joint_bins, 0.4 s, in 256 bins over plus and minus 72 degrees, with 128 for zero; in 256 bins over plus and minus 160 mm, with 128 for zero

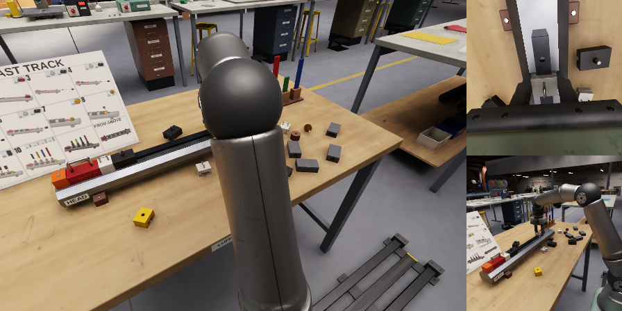R joints 3 22 -17 83 6 76 69, 554 -142 927, 0 0 -100, -100 -2 0, 37. Torso joints 311. Base. Head -30 41. Camera 6 108 1331, 66 -37 -66, -49 -87 0

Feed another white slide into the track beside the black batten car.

112 123 132 135 125 126 148 0 128 128 128 128 128 128
